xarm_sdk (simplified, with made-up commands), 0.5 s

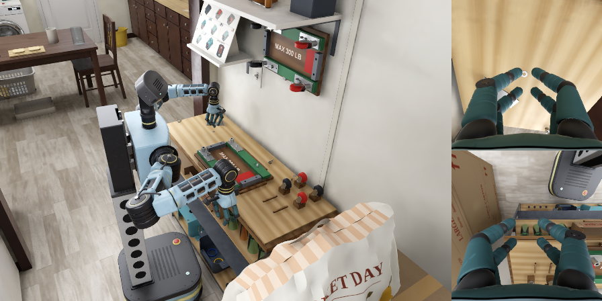R 231 -450 162, 1 0 -100, -16 99 0, 33, tips 19 -25 131, 19 25 131, -19 25 131, -19 -25 131. L 481 369 77, 0 -1 -100, -93 -37 0, 13, tips 19 15 131, 19 -15 131, -19 -14 131, -19 15 131. Base. Camera -127 -1345 1129, 31 77 -57, 93 -37 1
right.set_servo_cartesian([231.4, -449.7, 162.1, 180.0, 0.4, -171.0])
right.set_gripper_position(255)
right.move_thumb(18.9, -24.7, 131.0)
right.move_index(18.6, 25.0, 131.2)
right.move_middle(-18.6, 25.3, 131.1)
right.move_ring(-18.6, -25.3, 130.7)
left.set_servo_cartesian([481.4, 368.9, 77.4, 179.8, -0.3, -68.5])
left.set_gripper_position(100)
left.move_thumb(18.8, 14.9, 131.4)
left.move_index(18.6, -14.5, 131.0)
left.move_middle(-18.6, -14.5, 131.0)
left.move_ring(-18.6, 14.5, 131.2)
base.move(0.0, 0.0, 0.0)

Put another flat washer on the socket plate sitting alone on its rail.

right.set_servo_cartesian([231.8, -449.6, 162.0, 180.1, 0.4, -171.0])
right.move_thumb(18.9, -25.2, 130.9)
right.move_index(18.6, 25.5, 131.1)
right.move_middle(-18.6, 25.4, 131.0)
right.move_ring(-18.6, -25.4, 130.7)
left.set_servo_cartesian([475.0, 402.1, 68.7, 180.1, 0.1, -66.5])
left.set_gripper_position(103)
left.move_index(18.6, -15.0, 131.2)
left.move_middle(-18.6, -15.0, 131.2)
left.move_ring(-18.6, 15.1, 131.4)
base.move(-0.1, 0.0, 0.0)
